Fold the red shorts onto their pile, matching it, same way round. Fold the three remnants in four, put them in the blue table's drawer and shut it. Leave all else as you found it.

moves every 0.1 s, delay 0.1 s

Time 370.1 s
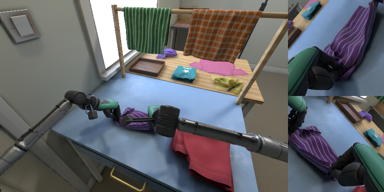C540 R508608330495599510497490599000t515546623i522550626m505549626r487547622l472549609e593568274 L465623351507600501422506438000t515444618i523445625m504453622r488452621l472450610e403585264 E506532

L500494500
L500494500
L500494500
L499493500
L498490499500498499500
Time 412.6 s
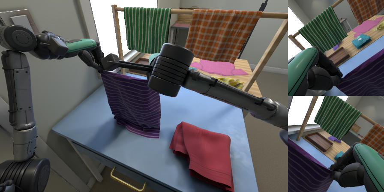C540 R508559339492591541515461591000t514542624i525545624m503550627r487547621l473549610e586556283 L465554353529592528453539421000t511459625i520452625m504449626r488453622l473451609e426589276 E506532

R506513516498500501500 L504512515498500501500
R506514516497499500500 L505514516498500501500
R506514516497499500500 L505513517498500502500
R506514516498500501500 L505513517
R506514517498500501500 L505513516499500501500
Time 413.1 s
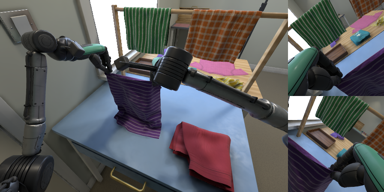C540 R510566347491593536514465593000t514542624i525545624m503550627r487547621l473549610e588558281 L468561361526593524452534419000t511459625i520452625m504449626r488453622l473451609e427588278 E506532

R507514517497500501500 L505513516498500501500
R507514516 L505513516498500502500
R506514516498500500500e502501499 L505513517498500502500
R506515517497500500500e501500500 L505513517498500502500
R507514517497500501500 L504513516498500501500
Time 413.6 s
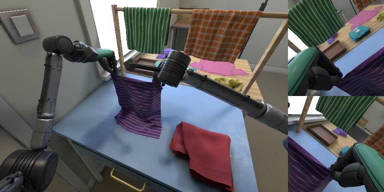C540 R513573355490594532514470594000t514542624i525545624m503550627r487547621l473549610e589560281 L471569370524595520451530418000t511459625i520452625m504449626r488453622l473451609e430586281 E506532

R506514516498500501500 L504513516498500501500
R506514516498500501500i494491496 L505513516498500502500
R506515516498500501500 L505514516498500502500
R507515516497500500500 L505514516
R506515516497500500500i500486494 L504514516498500501500
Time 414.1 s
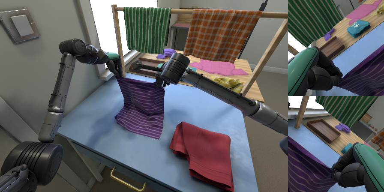C540 R516581364489596527513475596000t511542624i518549625m503551627r487547621l473549610e588561281 L473577378522596516450525417000t511459625i520452625m504449626r488453622l473451609e432583284 E506532

R506514516498500501500 L504513516498500502500
R506514514498500501500 L504512515499500502500
R505509509 L503507509
L501502503500500500500
L499499500
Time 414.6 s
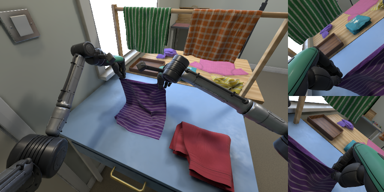C540 R518587370489597523513479597000t511542624i519549625m503551627r487547621l473549610e585562281 L475583385520597513449522417000t511459625i520452625m504449626r488453622l473451609e435580287 E506532

hold
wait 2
R501501500500501500500 L500500500
R503502499501502500500 L502502500
R506504498502504500500 L504504499501501499500
R507505498502505500500 L505505498502502499500
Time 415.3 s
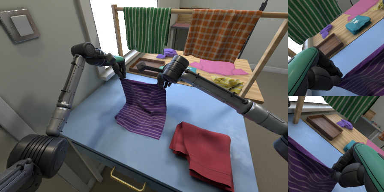C540 R519587370489597524514478597000t511542624i519549625m503551627r487547621l473549610e586562281 L476583385520597513449522417000t511459625i520452625m504449626r488453622l473451609e436580287 E506532

R506504497502504500500 L505505497502502499500
R501504490503503500500e507502495 L500504491503501498500
R496505482505502499500 L494504483504500498500
R493504479505501499500 L491504479505500497500
R493505479505500499500 L491505479505500497500
